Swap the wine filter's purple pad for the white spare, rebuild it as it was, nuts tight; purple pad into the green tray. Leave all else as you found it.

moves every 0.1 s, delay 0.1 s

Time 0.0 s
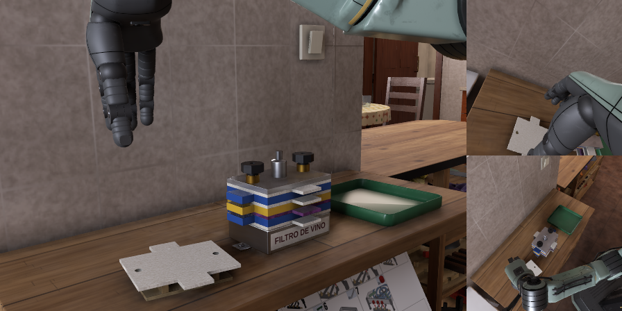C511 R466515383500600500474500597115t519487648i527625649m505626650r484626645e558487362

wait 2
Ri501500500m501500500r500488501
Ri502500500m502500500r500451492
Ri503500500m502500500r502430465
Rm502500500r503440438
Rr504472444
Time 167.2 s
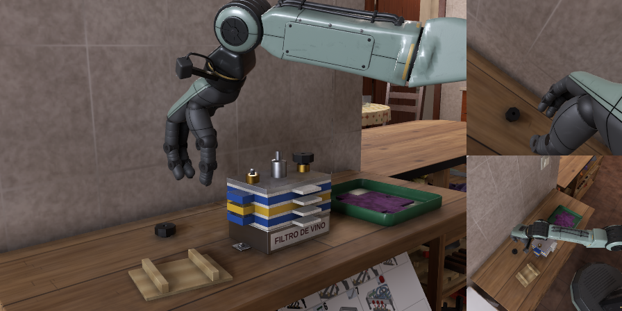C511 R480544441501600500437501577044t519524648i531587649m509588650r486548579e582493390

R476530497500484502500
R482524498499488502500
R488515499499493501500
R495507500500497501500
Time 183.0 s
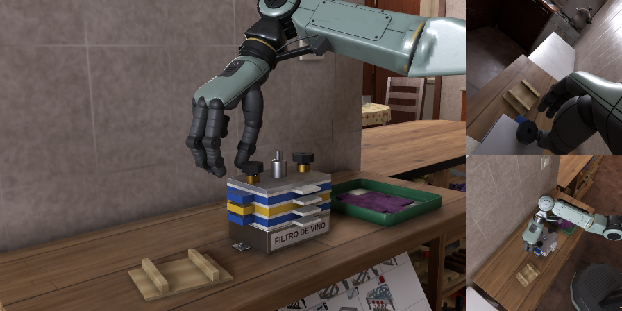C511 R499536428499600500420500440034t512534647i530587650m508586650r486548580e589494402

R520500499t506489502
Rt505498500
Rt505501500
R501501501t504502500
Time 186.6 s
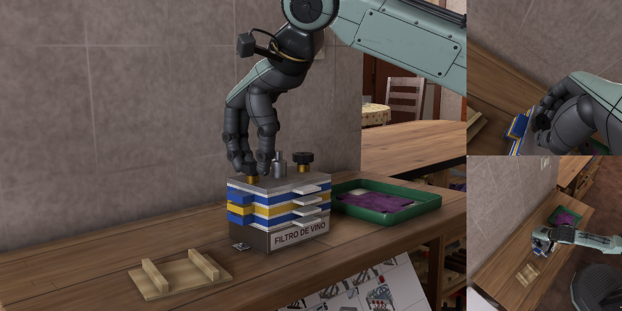C511 R505536427500600500450500587024t515534648i531577650m508578650r486552568e603505379

R502498500t516536486
hold
hold
Rt514532488i496483494m499484493
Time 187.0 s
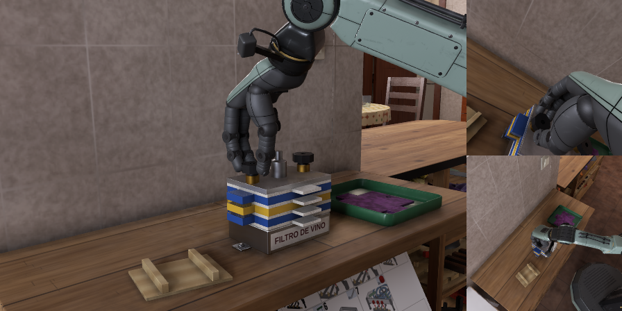C511 R505536427500600500450500587024t517534648i532577650m508578650r486552568e603505379

R501499499500502500500t507515496i498492498m499492497
Rt499500500i500499500m500500501
Rt500499500i500501500m500501500
hold
R500498499t501500500i500500499m500500499
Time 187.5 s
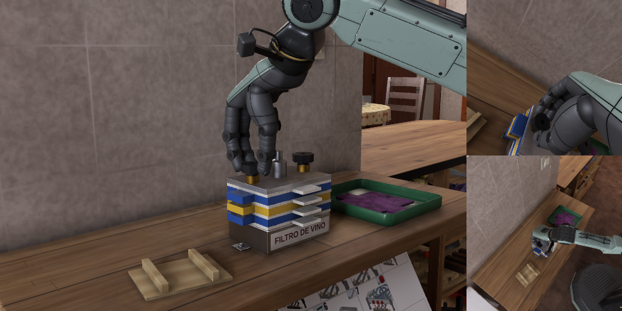C511 R505536427500600500451500587027t516533648i533579650m508579651r486552568e603505379

R500492500t501498500i500501500m500501500
R500484500500499500500t501494500i499505500m500505500r500499502
R500476500500496500500t502490500i499509500m500509499r500498506
R500472500500492500500t502490500i499510500m500511499r500499506
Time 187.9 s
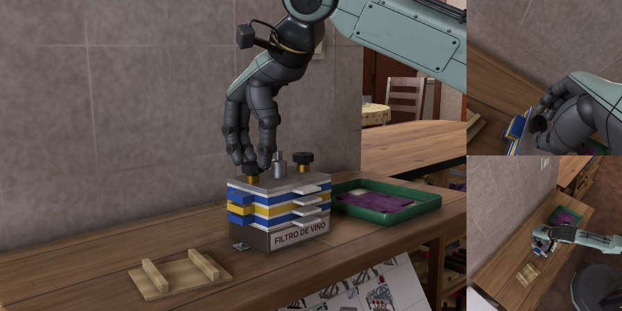C511 R505533427500600500451500587032t517530648i533581650m508582650r486552568e602505379

R500472500500488500500t502490500i499510500m500511500r500499507
R500473500500485500500t501491500i499510500m500510500r500499506
R501474500500484500500t501492500r500498505
R500475501500484500500
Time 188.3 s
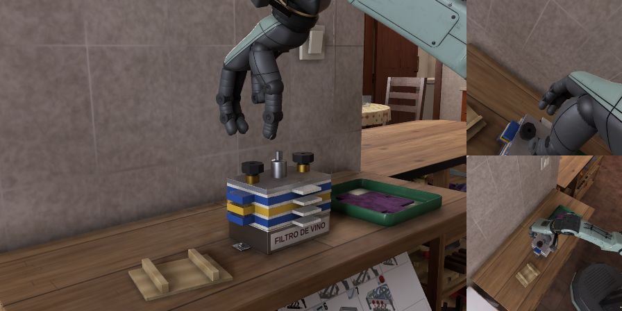C511 R505520427500600501436499577058t519518648i531594650m508595650r486550577e600504381

R500480500499487500500
R500486500499491499500r500500501
R500493500
R500498500500499500500
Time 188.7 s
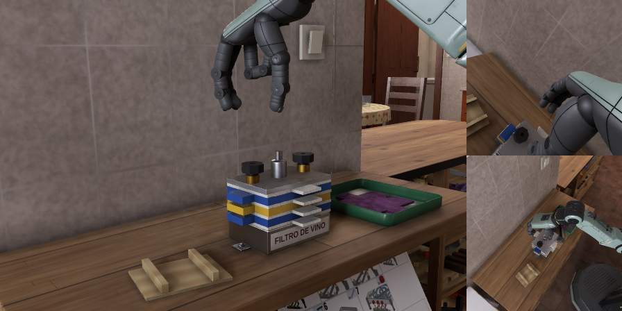C511 R506512427500600500422500563066t519513648i531598650m508599649r486548579e598503385

hold
hold
hold
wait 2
R499501501
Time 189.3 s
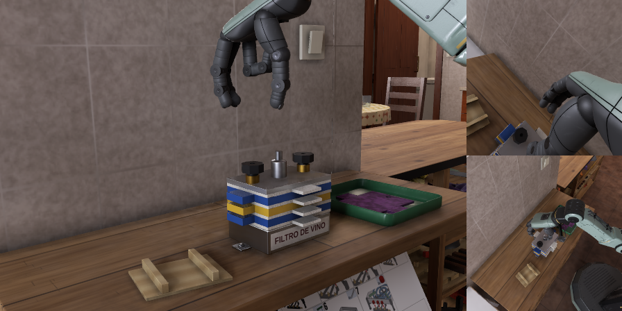C511 R506511427500600500422500562066t519513648i531598650m508599649r486549580e598503385

hold
hold
hold
hold
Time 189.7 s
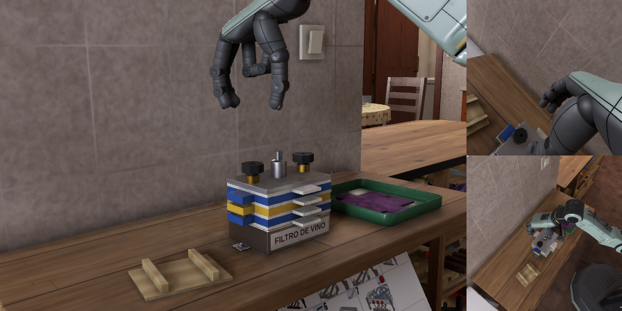C511 R505511427500600500422500562066t519513648i531598650m508599649r486549580e598503385

hold
hold
hold
hold
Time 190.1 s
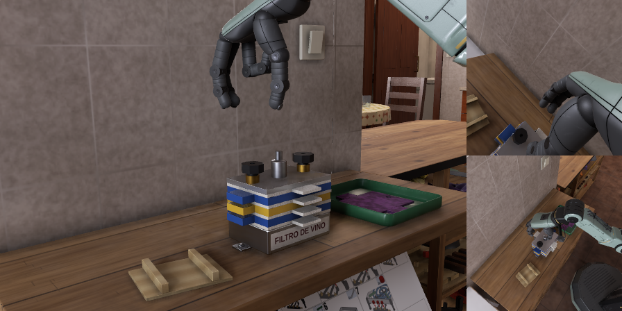C511 R505511427500600500422500562066t519513648i531598650m508599649r486549580e598503385

hold
hold
hold
hold
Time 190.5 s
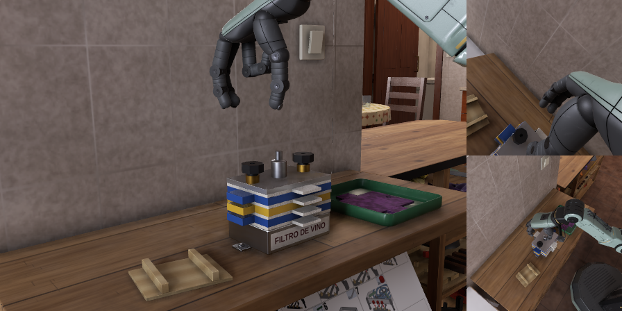C511 R505511427500600500422500562066t519513648i531598650m508599649r486549580e598503385

done
